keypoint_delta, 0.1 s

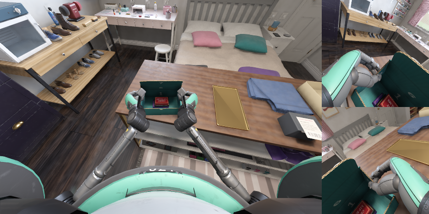R 109 422 385, -35 50 79, 91 -1 42, 0, tips 19 37 125, 24 53 126, 9 51 124, -10 43 56, -22 42 51. L -103 421 383, 35 49 80, 91 1 -41, 1, tips 17 -39 124, 24 -57 126, 7 -54 125, -10 -43 56, -22 -41 51. Base. Head 0 52. Camera 1374, 0 81 58, 100 0 0

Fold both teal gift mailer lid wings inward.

R498529491505502501497503497t498517493i498490497m497491495r500500500l501499501 L502527491495502501503503497t499485494i498511496m498508496r500500500l500500500 B500500500
